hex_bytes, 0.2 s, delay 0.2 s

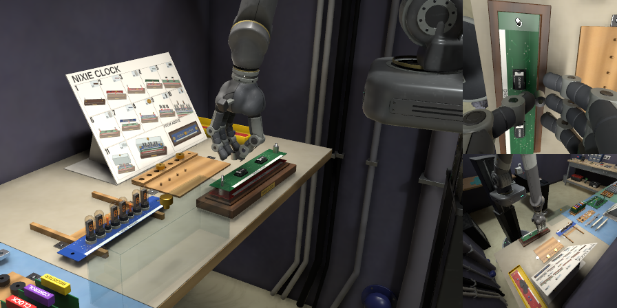R 22 426 1121, -9 99 6, -84 -11 53, 13, tips 0 -18 176, 30 12 177, 0 17 178, -30 13 177. Base. Camera 541, 1 36 93, 100 -3 0

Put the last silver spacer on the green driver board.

9B87817C6800800800FFF800800800800800800800800800800800800800800800
